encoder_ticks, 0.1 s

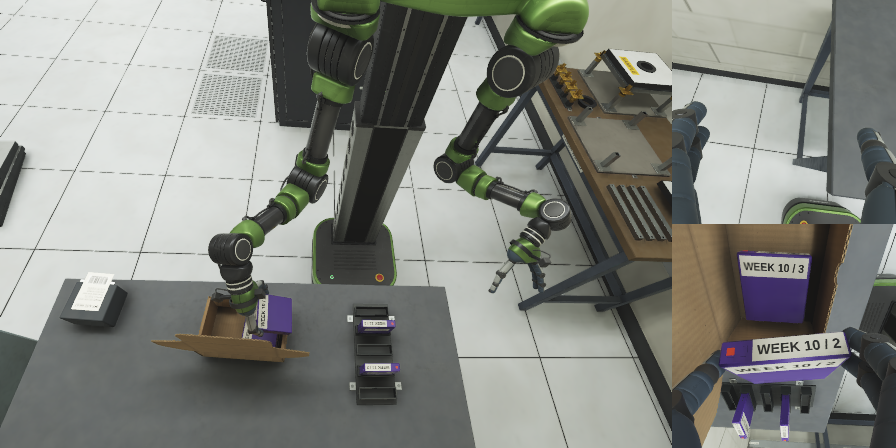R joints 31 14 101 33 -81 154, 553 -404 1036, 7 22 -97, -100 -5 -8, 96, tips 0 -56 145, 12 57 147, -12 57 146. L joints 36 -8 123 56 -100 59, 487 341 1065, 67 3 -74, 5 -100 1, 126, tips 0 75 145, 12 -74 147, -12 -74 147. Torso joints 756. Base. Camera 795 -292 1930, -50 10 -86, 2 99 10
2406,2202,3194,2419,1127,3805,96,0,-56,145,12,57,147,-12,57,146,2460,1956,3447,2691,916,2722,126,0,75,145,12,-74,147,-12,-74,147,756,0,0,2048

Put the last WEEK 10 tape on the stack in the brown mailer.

2445,2255,3113,2415,1118,3853,81,0,-32,144,12,37,147,-12,34,146,2461,1956,3447,2691,915,2722,126,0,75,145,12,-74,147,-12,-74,147,756,0,0,2048
